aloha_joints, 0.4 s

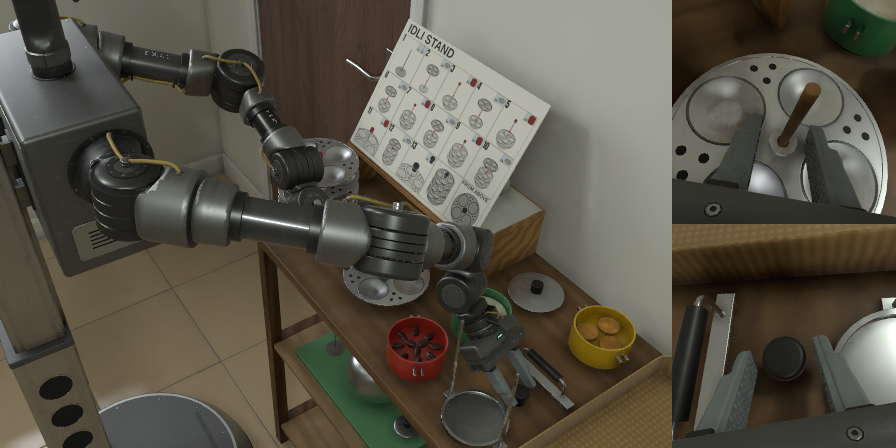R joints 85 42 -125 68 -67 -33 20, 576 -607 890, 16 -69 -71, -97 -23 0, 45. L joints 75 -16 -113 73 -26 -41 -61, 536 -248 908, 57 -51 -65, -67 -75 0, 34. Torso joints 806. Base. Camera -102 -1129 1962, 38 65 -65, 86 -51 0
[1.310, -0.287, -1.965, 1.269, -0.457, -0.722, -1.059, 0.31, 1.475, 0.726, -2.175, 1.186, -1.175, -0.579, 0.357, 0.41, 0.806, 0.000, 0.000, 0.000]

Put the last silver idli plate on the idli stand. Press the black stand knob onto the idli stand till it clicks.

[1.310, -0.285, -1.965, 1.276, -0.457, -0.726, -1.057, 0.00, 1.475, 0.726, -2.175, 1.187, -1.175, -0.579, 0.358, 0.05, 0.806, 0.000, 0.000, 0.000]
